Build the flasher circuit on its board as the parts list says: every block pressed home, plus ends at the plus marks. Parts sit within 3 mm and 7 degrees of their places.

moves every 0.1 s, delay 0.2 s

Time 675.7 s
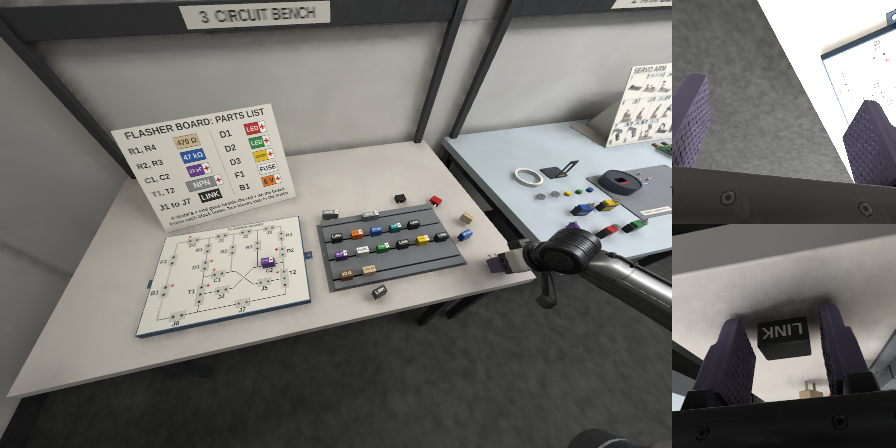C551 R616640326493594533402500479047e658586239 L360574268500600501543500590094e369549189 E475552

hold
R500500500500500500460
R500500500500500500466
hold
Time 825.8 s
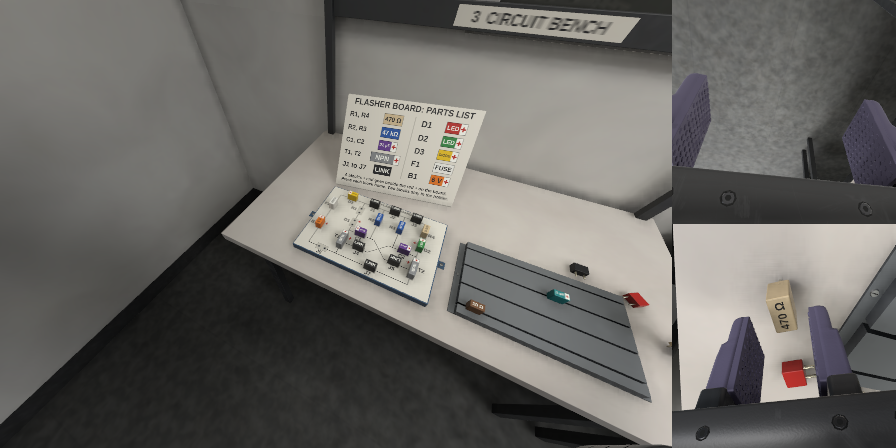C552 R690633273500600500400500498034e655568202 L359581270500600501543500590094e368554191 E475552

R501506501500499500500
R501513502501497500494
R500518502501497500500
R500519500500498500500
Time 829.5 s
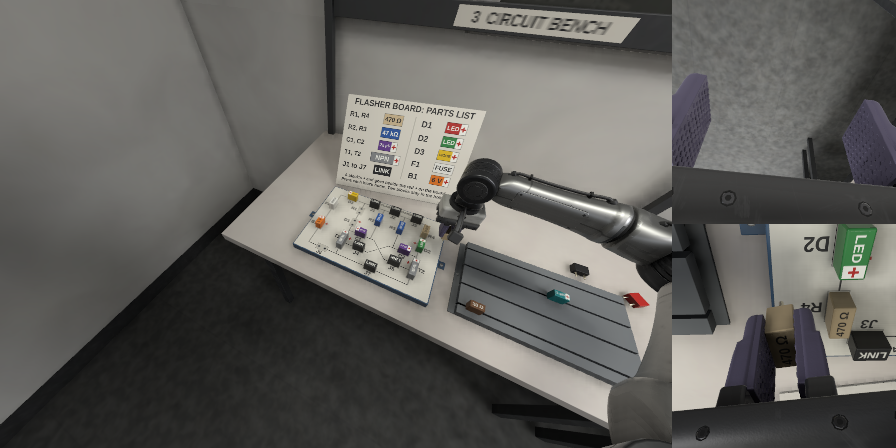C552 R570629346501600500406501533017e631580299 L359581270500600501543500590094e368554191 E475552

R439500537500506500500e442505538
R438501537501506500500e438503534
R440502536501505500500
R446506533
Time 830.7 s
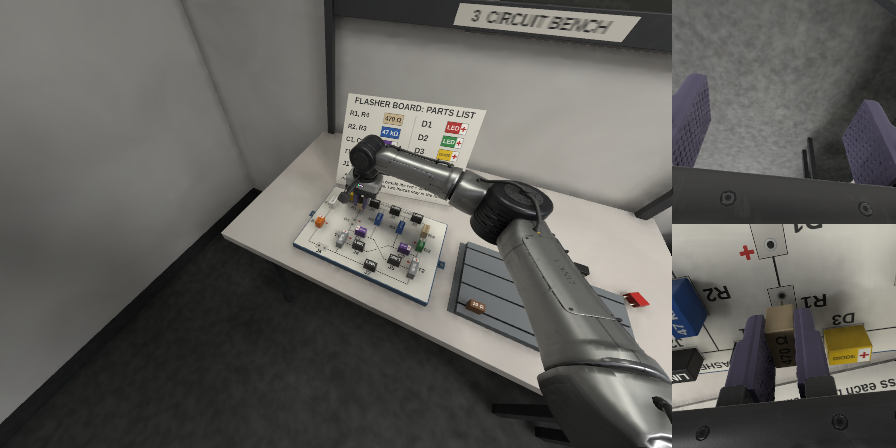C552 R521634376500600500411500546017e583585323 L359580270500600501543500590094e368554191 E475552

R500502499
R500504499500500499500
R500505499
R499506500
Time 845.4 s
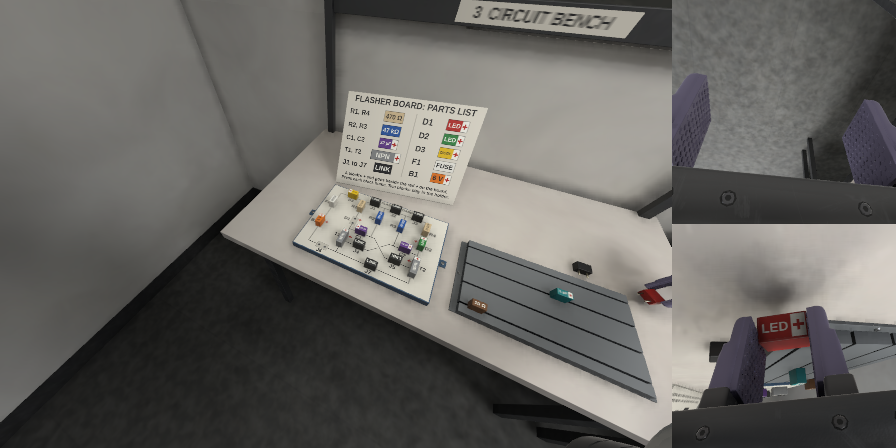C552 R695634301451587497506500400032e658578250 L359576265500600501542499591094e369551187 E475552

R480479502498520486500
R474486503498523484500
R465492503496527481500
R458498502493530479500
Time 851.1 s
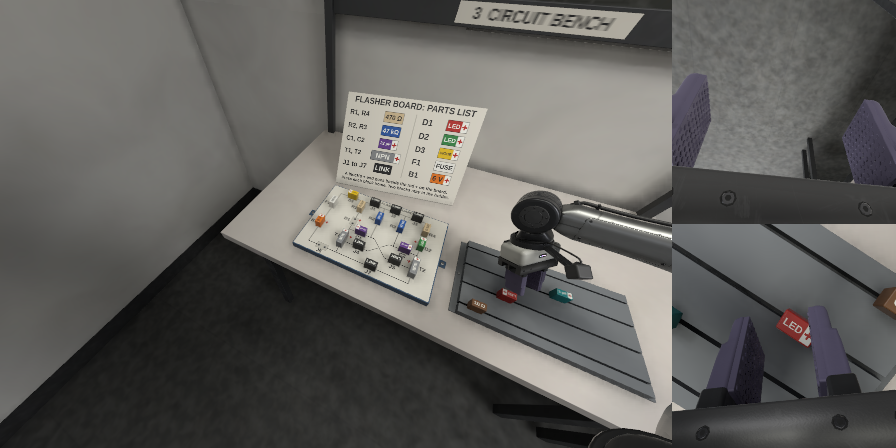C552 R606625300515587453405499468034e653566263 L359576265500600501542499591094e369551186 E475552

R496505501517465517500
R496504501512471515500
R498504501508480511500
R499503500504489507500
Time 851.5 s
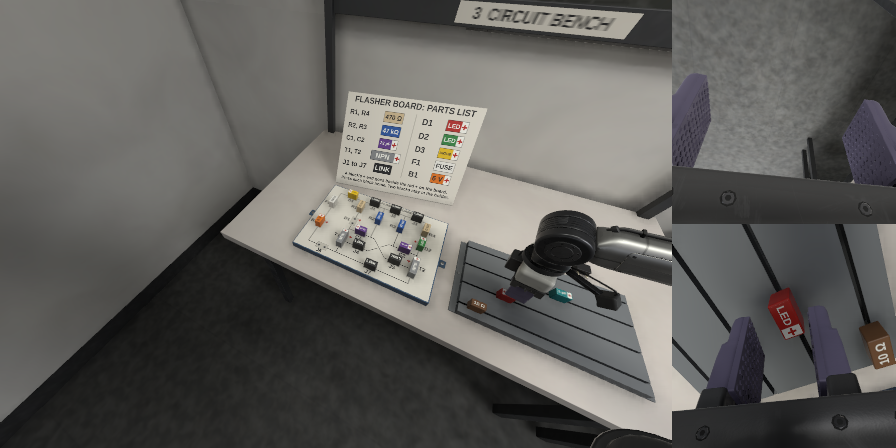C552 R605627300511599491438500421034e657558250 L359577265500600501542499591094e369551187 E475552

R499502500
R500501501500499501500
hold
R500500500
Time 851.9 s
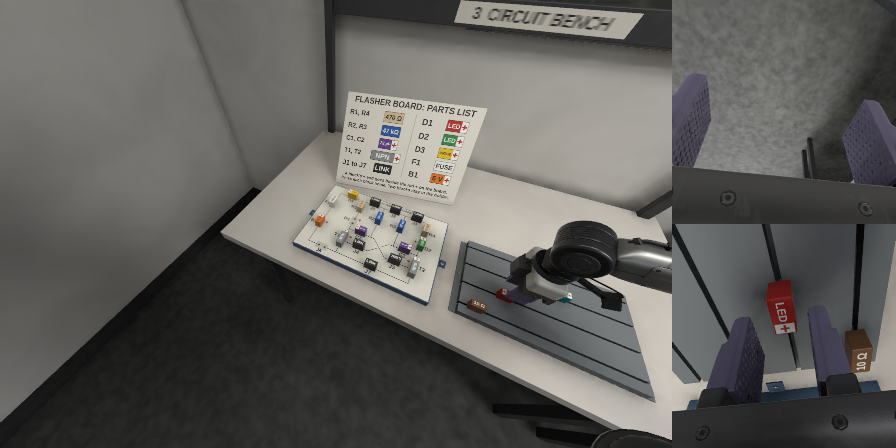C552 R604628300500600500455500411034e657556244 L359577265500600501542499591094e369551187 E475552

R500502499
R500508500500501500500
R501514500500502500494
R501519500
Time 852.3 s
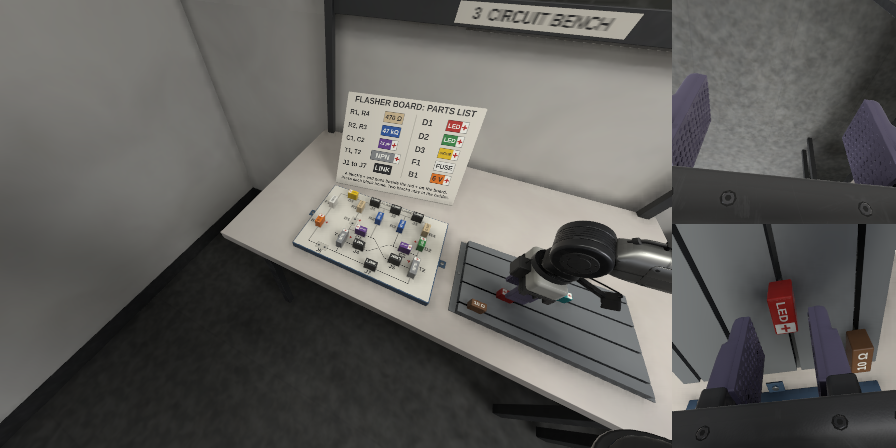C552 R604629300500600500455500411034e657556245 L359577265500600501542500591094e369551186 E475552

R500519500
R500515500
R500509500e500504503
Re501504499
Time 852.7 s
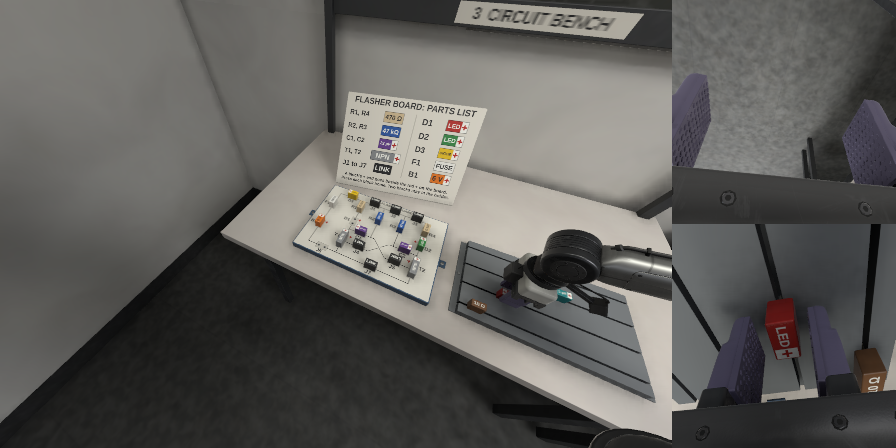C552 R604636300500600500454500411029e657557247 L359577265500600501542500591094e369551187 E475552

R500501500500501500472
hold
hold
hold
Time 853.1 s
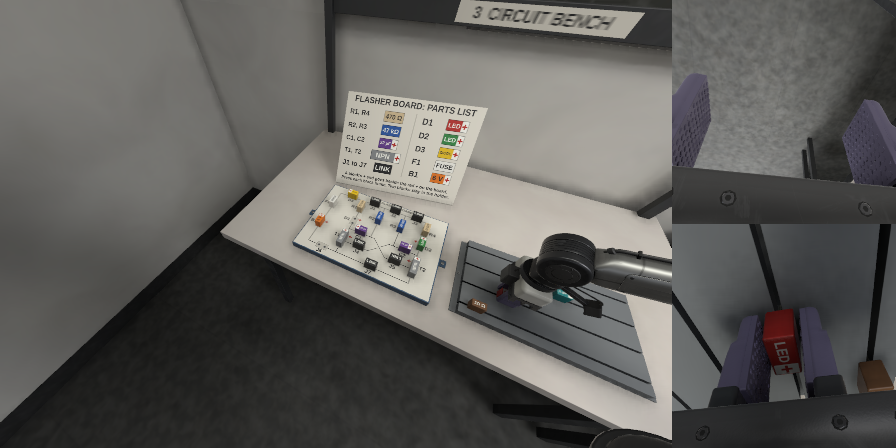C552 R604638300500600500453500412018e657558248 L359576265500600501542500591094e369551187 E475552

R500498500
R500493500
R498484501
R492472505
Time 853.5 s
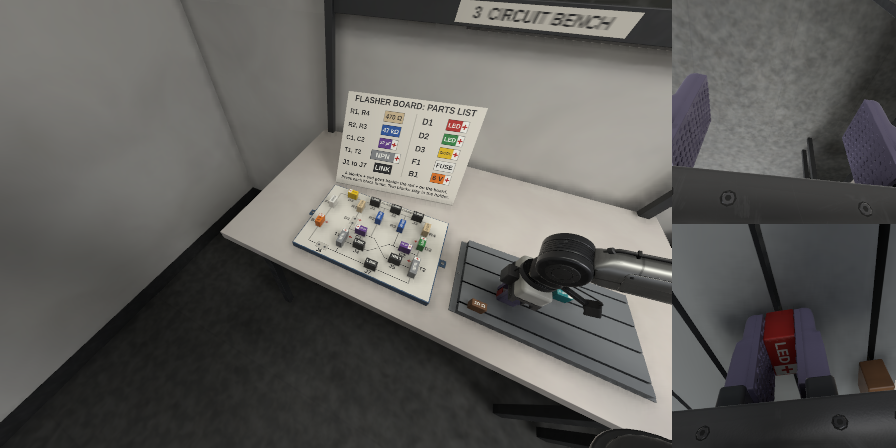C552 R604637300500600499453500412017e657558247 L359576265500600501542500591094e369551187 E475552

R482468512500503500500
R466475523500511500500
R453486533500520500500
R445495538500527500500
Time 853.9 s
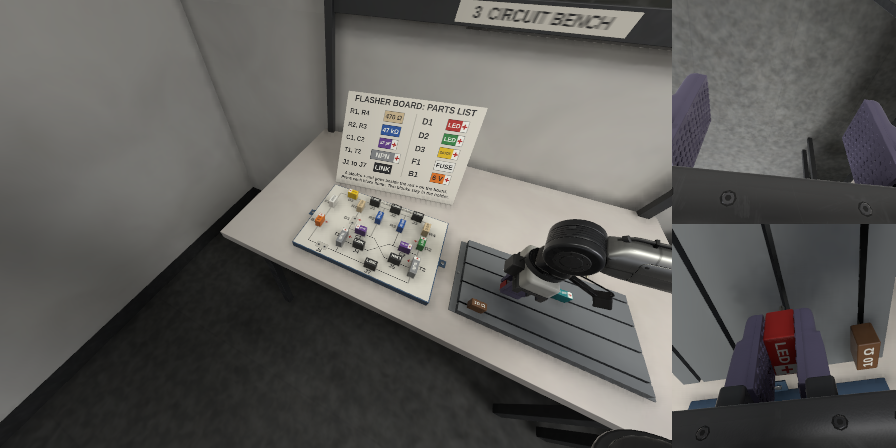C552 R599626303501600500450500414017e656560252 L359576265500600501542500591094e369551187 E475552

R443499538501531500500
R444501537501531500500
R444501537500531500500e460530560
R444501538500532500500e454525556
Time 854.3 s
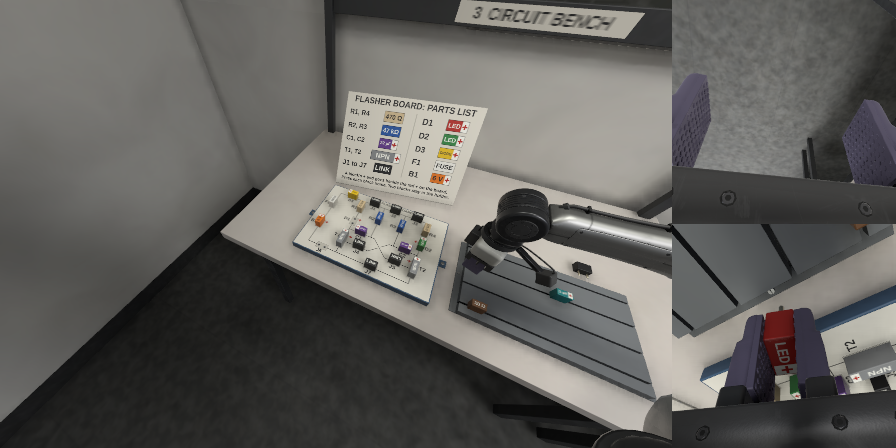C552 R580624316501600500424500435017e649572273 L359576265500600501542500591094e369551187 E475552

R444499538501532500500e451523550
R445500537501532500500e447521545
R445501537501532500500
R445501537501532500500
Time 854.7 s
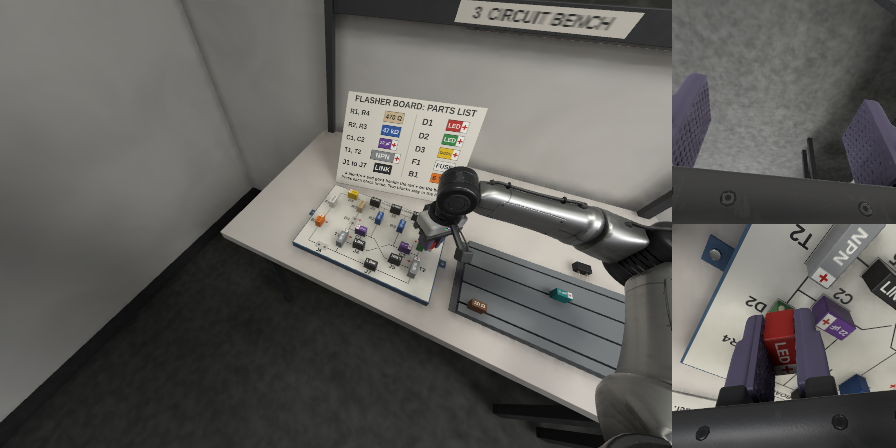C552 R557624332501600499403500475017e630583297 L359576265500600501542500591094e369551187 E475552

R445501537501531500500
R446501537501530500500
R449504535501526500500
R457511530501517501500
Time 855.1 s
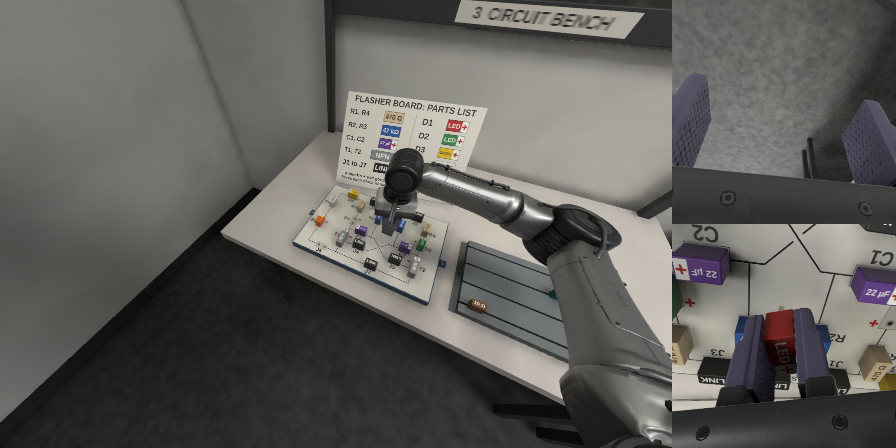C552 R534624347501600500402501520017e606589312 L359576265500600501542500591094e369551187 E475552

R468518522501508501500
R484520512
R495516505
R501509502
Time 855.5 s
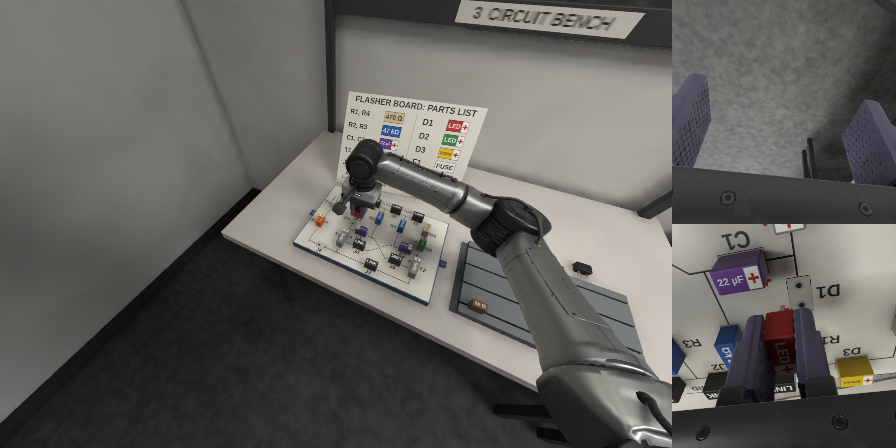C552 R514629360500600500411500545017e583593319 L359576265500600501542500591094e369551186 E475552

hold
hold
hold
R500501500
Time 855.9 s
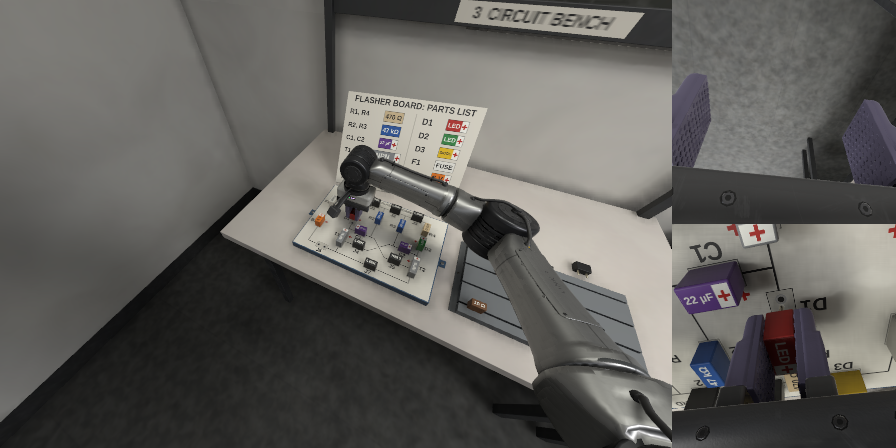C552 R514632361500600500411500545017e583594319 L359576265500600501542500591094e369551187 E475552

R500503499499500500500
R500505499
R500506499e501499500
R500506500
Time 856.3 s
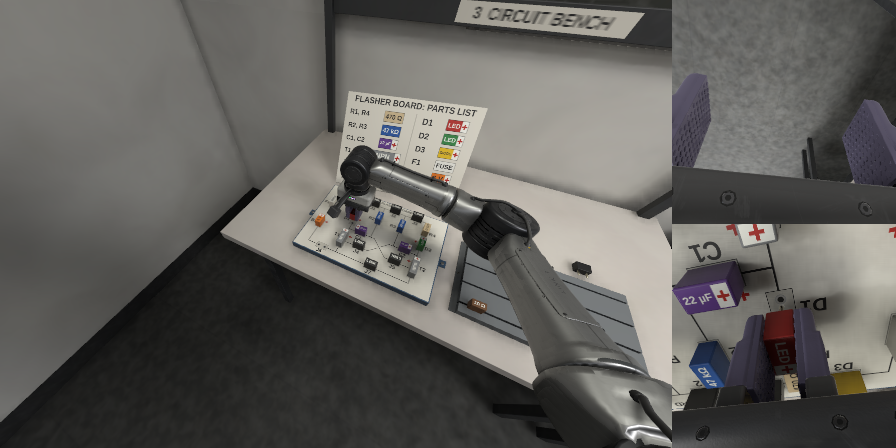C552 R514632361500600499411500545017e583595318 L359576265500600501542500591094e369551187 E475552

R501506500
R500506500
R500507501500500500500
R501506501
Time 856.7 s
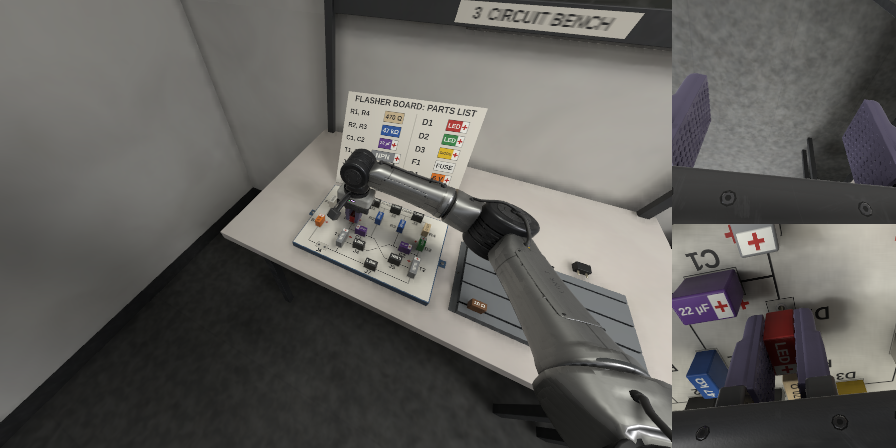C552 R514635360500600499411500545017e583595318 L359576265500600501542500591094e369551187 E475552

R501506501
R501506500
R501508500
R501510500
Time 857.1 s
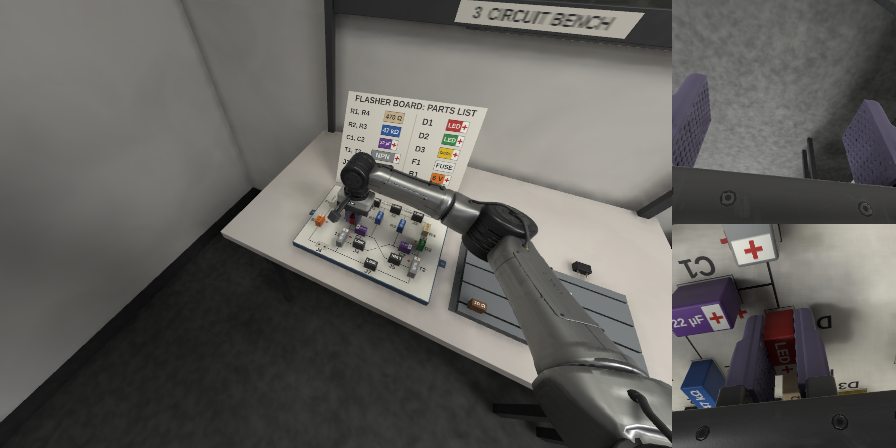C552 R514637360499600499411500545017e583596318 L359576265500600501542500591094e369551187 E475552

R501513500
R501514500
hold
hold
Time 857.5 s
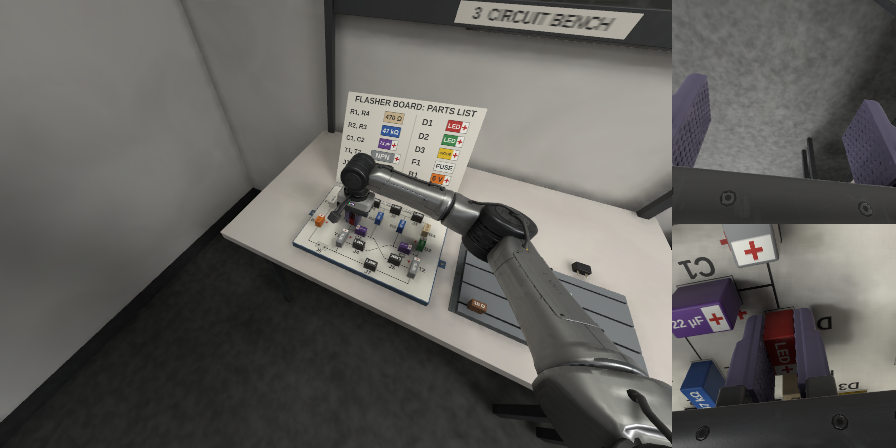C552 R513637360499600499411500545017e583596318 L359577265500600501542499591094e369551186 E475552

R500500500
hold
hold
hold
hold
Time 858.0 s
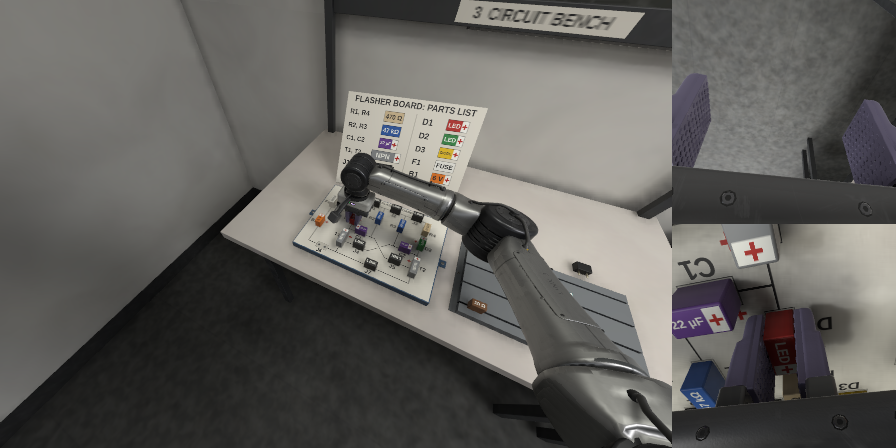C552 R514637360499600499411500545017e583596318 L359576265500600501542500591094e369551187 E475552

hold
R501500501500500500510
hold
R501499501
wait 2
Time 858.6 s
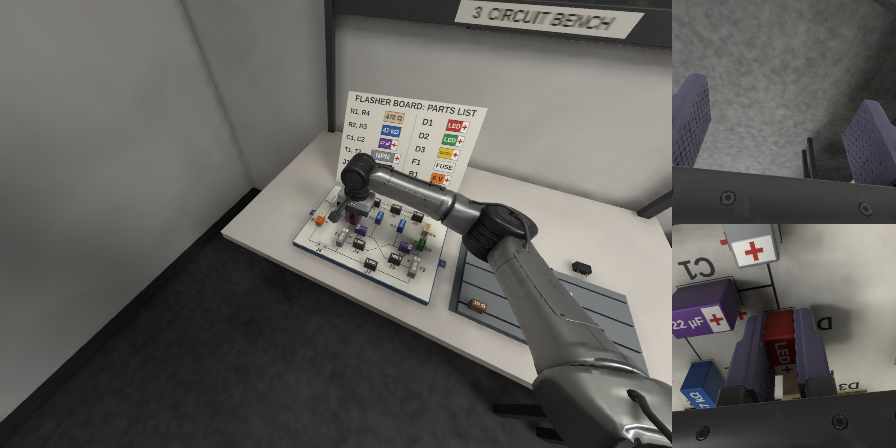C552 R514637360499600499411500545017e583596318 L359576265500600501542500591094e369551187 E475552

hold
R499497499
R499491500
R505481500500499500500
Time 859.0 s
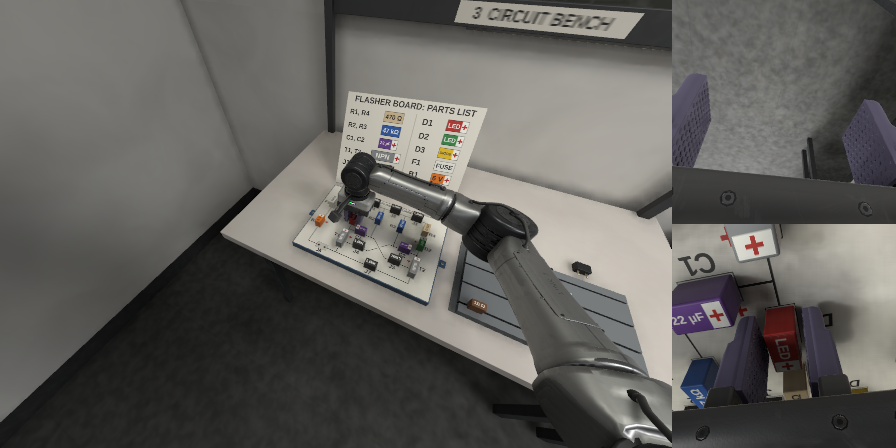C552 R514637361499600499411500545027e583596318 L359576265500600501542500591094e369551187 E475552

R515471499
R532472497500492500528
R550484496500482500500
R562495495500471499500
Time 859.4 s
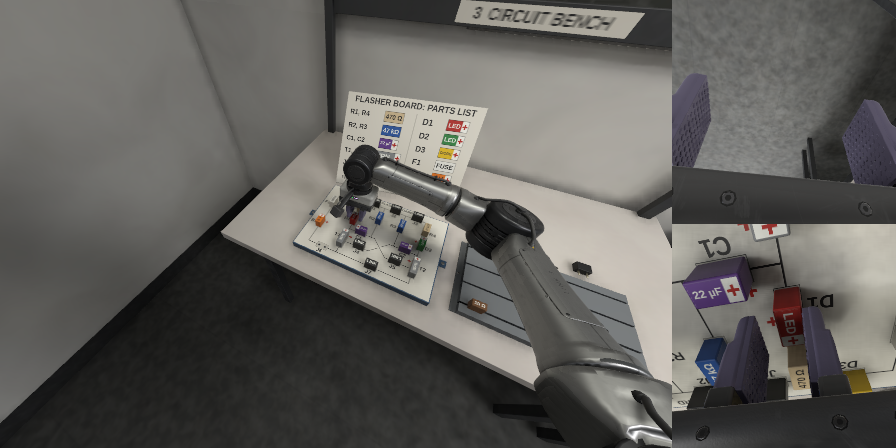C552 R518628360499600499410500543027e589592318 L359576265500600501542500591094e369551187 E475552

R566500494499464499500
R565500494499460500500e553488476
R564500494500459500500
R565500494500458500500
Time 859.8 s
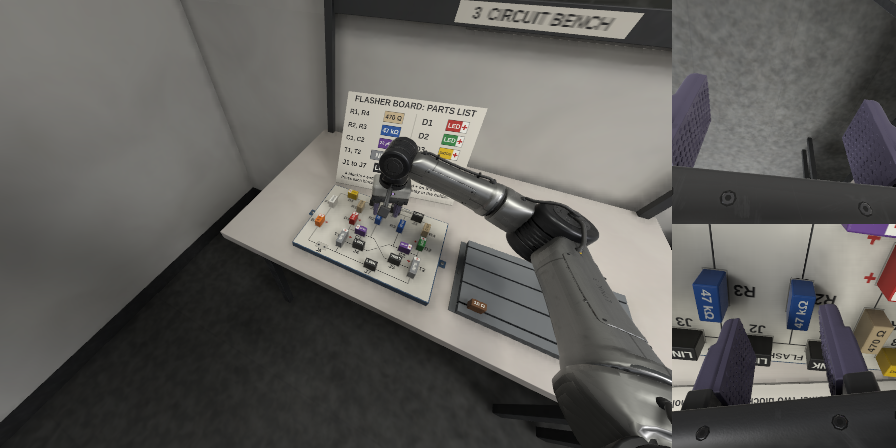C552 R543625358500600499400500502055e611588310 L359576265500600501542499591094e369551186 E475552

R565500493500458500500
R565500492500458500500
R564500490500458500500
R564500488500459500500
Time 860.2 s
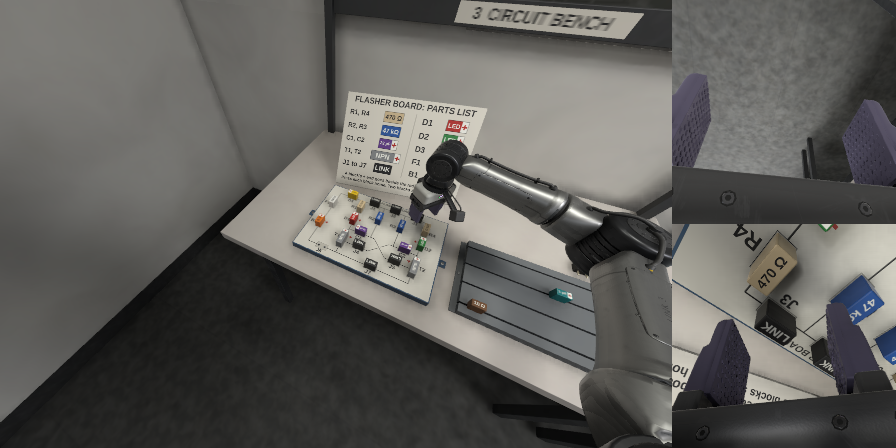C552 R570625356500600500417500445055e630583297 L359576265500600501542499591094e369551186 E475552

R563500486500459500500
R563499484500458499500
R562500481500458499500
R562500479500458500500
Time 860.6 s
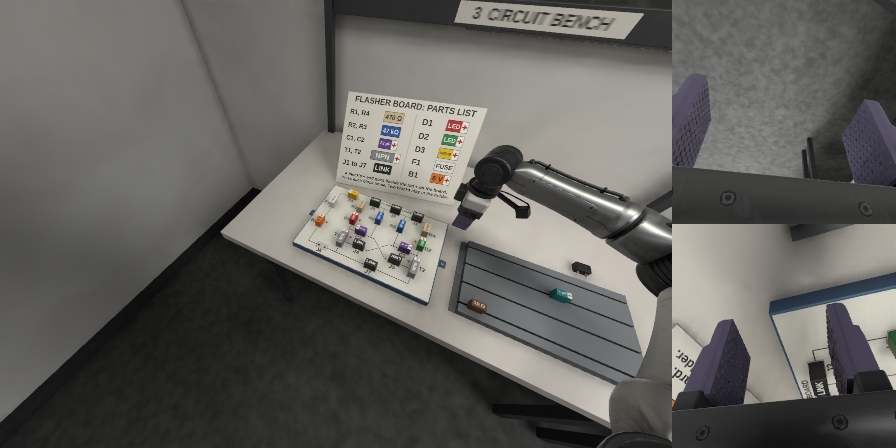C552 R593625351500600500455500411055e641578285 L359576265500600501542499591094e369551186 E475552

R561500477499458500500
R560499476499459500500e517482462
R559500474500459500500
R559500472500458500500
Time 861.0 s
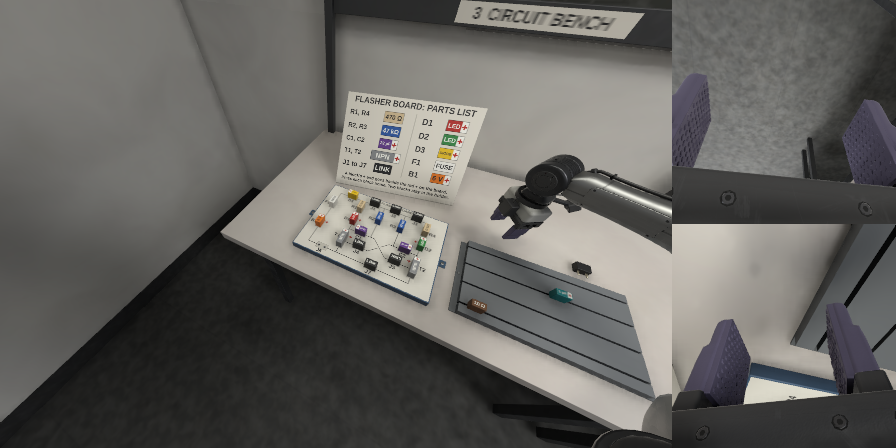C552 R619625343500600500514500401055e651569269 L359576265500600501542499591094e369551187 E475552

R559500470500458500500
R557499471500460500500
R556499473500463500500
R550504476500472500500
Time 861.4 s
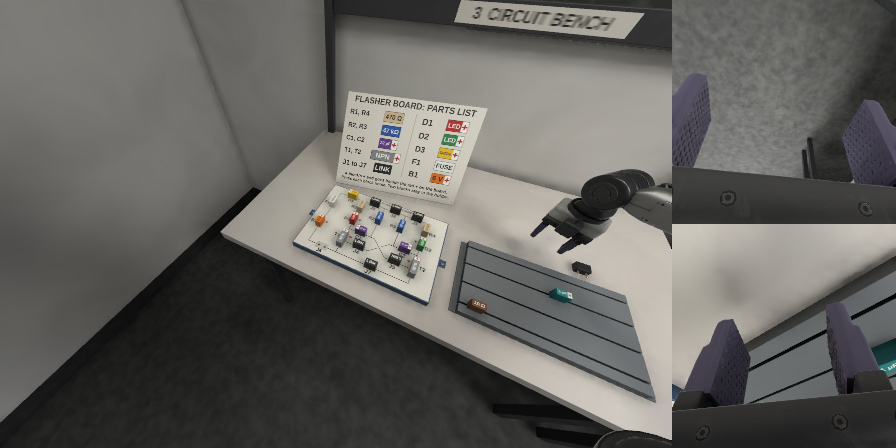C552 R647625330500600500572500431055e657560249 L359576265500600501542499591094e369551187 E475552

R542511479500483500500
R529516485500492500500
R515517492
R505513498
